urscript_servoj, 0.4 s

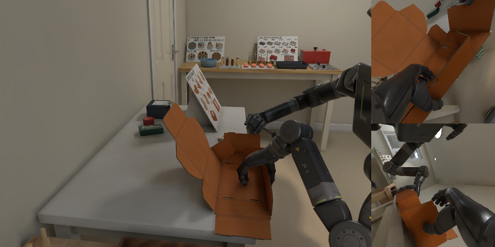R joints 28 65 -47 94 -2 63 32, 419 -199 880, 45 83 -34, -32 50 80, 65, tips 15 7 125, 21 88 126, 4 86 125, -12 86 121, -27 85 110. L joints 34 16 -46 125 15 -100 35, 403 25 817, -1 1 -100, -94 35 1, 61, tips 15 -8 124, 21 -83 125, 3 -85 125, -13 -77 121, -28 -79 109. Torso joints 233. Base. Camera 499 881 1330, 15 -93 -35, -99 -15 -1
servoj([0.4907, 1.1271, -0.8125, 1.6487, -0.0353, 1.1066, 0.5652]) # right
rq_move(83) # right
set_thumb([0.015, 0.007, 0.125]) # right
set_index([0.021, 0.088, 0.126]) # right
set_middle([0.004, 0.086, 0.125]) # right
set_ring([-0.012, 0.086, 0.121]) # right
set_little([-0.027, 0.085, 0.110]) # right
servoj([0.5999, 0.2718, -0.7978, 2.1863, 0.2577, -1.7538, 0.6099]) # left
rq_move(92) # left
set_thumb([0.015, -0.008, 0.124]) # left
set_index([0.021, -0.083, 0.125]) # left
set_middle([0.003, -0.085, 0.125]) # left
set_ring([-0.013, -0.077, 0.121]) # left
set_little([-0.028, -0.079, 0.109]) # left
set_torso([0.233])
set_base([0.000, 0.000, 0.0000])

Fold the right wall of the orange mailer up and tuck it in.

servoj([0.7262, 1.0558, -0.9485, 1.5726, -0.1638, 1.1413, 0.9866]) # right
rq_move(91) # right
set_thumb([0.015, 0.009, 0.124]) # right
set_index([0.021, 0.086, 0.125]) # right
set_middle([0.004, 0.086, 0.126]) # right
set_little([-0.027, 0.085, 0.111]) # right
servoj([0.5954, 0.2709, -0.7979, 2.1616, 0.2778, -1.7635, 0.6042]) # left
rq_move(102) # left
set_thumb([0.015, -0.009, 0.124]) # left
set_index([0.021, -0.081, 0.125]) # left
set_middle([0.004, -0.082, 0.125]) # left
set_ring([-0.013, -0.078, 0.121]) # left
set_little([-0.028, -0.080, 0.109]) # left
set_base([0.000, 0.000, 0.0001])
